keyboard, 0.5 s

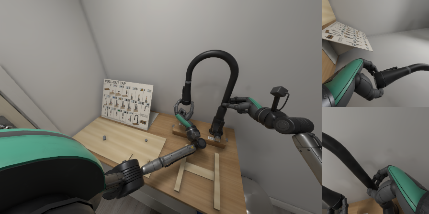R 296 306 418, -68 40 61, 66 -2 75, 19, tips 24 29 124, 23 63 125, 5 62 123, -10 43 56, -22 42 51. L 117 333 489, 32 -56 76, 92 1 -39, 47, tips 15 -13 125, 23 -75 125, 6 -74 125, -10 -43 56, -22 -42 51. Base. Head 32 31. Camera 1338, -3 59 81, 100 5 0

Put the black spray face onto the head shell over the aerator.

R> x15 L> z15 thumb 0 11 0 index 0 -11 0 middle 0 -12 0 ring 0 1 2 little 0 1 2
